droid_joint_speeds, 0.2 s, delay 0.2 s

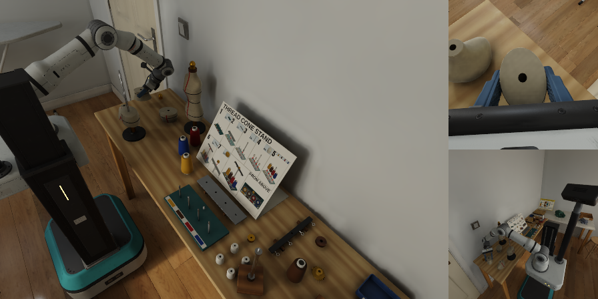R joints 82 62 72 31 81 31, 248 -533 90, 44 55 -71, 78 -62 1, 56. Torso joints 532. Base. Camera -1047 -66 919, 55 -47 -69, -61 -79 5

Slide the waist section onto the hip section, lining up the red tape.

[-0.06, -0.22, -0.03, -0.40, 0.42, -0.36, 0.52, 0.000, 0.000, 0.000, 0.00]
